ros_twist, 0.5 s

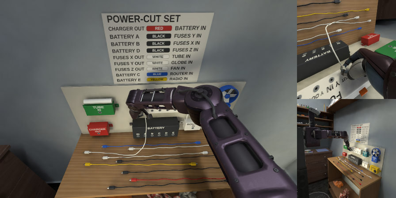R 652 -58 1027, 59 -59 -55, 6 72 -69, 1, tips 12 30 104, 15 49 106, 5 38 53, -9 36 47, -19 35 42. Base. Head -8 38. Camera 138 -13 1518, 78 -11 -61, -14 -99 0

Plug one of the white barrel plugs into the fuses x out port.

twist: {linear: {x: -0.037, y: 0.020, z: 0.019}, angular: {x: 0.03, y: 0.01, z: -0.04}}
gripper: {position: 0.013}
thumb: {thumb_x: 0.000, thumb_y: -0.027, thumb_z: 0.002}
index: {index_x: -0.004, index_y: 0.026, index_z: 0.002}
middle: {middle_x: 0.000, middle_y: -0.002, middle_z: 0.007}
ring: {ring_x: 0.000, ring_y: -0.001, ring_z: 0.006}
little: {little_x: 0.001, little_y: -0.003, little_z: 0.007}
cmd_vel: {linear: {x: 0.000, y: 0.000}, angular: {z: 0.000}}
head: {pan: 0.00, tilt: 0.00}
